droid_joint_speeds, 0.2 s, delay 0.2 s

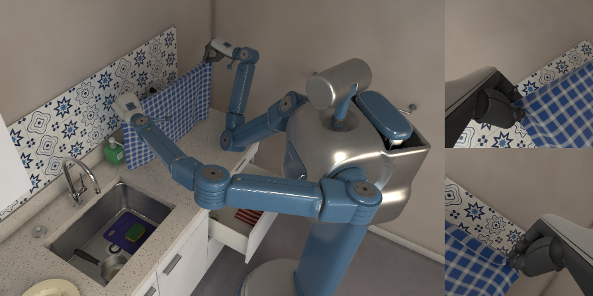R joints 26 26 83 126 21 -89 -30, 308 -917 1383, 39 -52 -76, 45 -62 65, 0, tips 23 55 178, 35 70 178, 8 67 176, -15 61 80, -31 59 72. L joints 93 -14 -100 57 20 0 81, 761 -548 1378, 21 -68 -71, -27 65 -71, 0, tips 19 -60 176, 34 -67 177, 9 -72 179, -14 -61 79, -31 -60 72. Torso joints 607. Camera 726 867 2432, -21 -70 -68, -97 25 5

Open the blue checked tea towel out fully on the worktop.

[0.07, 0.14, 0.31, -0.36, 0.67, -0.25, -0.11, 1.00, 0.000, 0.000, 0.000, 0.000, 0.000, 0.000, 0.000, 0.000, 0.000, 0.000, 0.000, 0.000, 0.000, 0.000, 0.000, -0.27, -0.05, 0.31, 0.26, -0.39, -0.98, -0.04, 1.00, 0.000, 0.000, 0.000, 0.000, 0.000, 0.000, 0.000, 0.000, 0.000, 0.000, 0.000, 0.000, 0.000, 0.000, 0.000, -0.001]
